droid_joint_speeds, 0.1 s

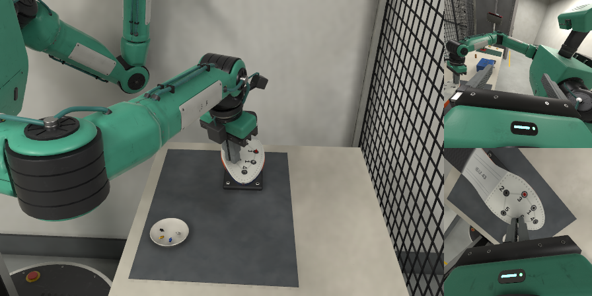R joints 93 22 -97 90 92 -72 -167, 630 -7 173, 9 19 -98, 81 -58 -4, 4. L joints 36 32 24 130 -46 91 -3, 337 249 483, -10 -99 -7, -99 10 11, 110. Torso joints 641. Camera 670 -768 713, -7 82 -56, 100 7 -1

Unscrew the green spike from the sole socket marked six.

[-0.01, 0.04, 0.01, 0.04, -0.03, 0.06, -0.02, 0.83, 0.00, 0.00, -0.01, 0.00, 0.00, 0.00, 0.00, 0.00, 0.000]
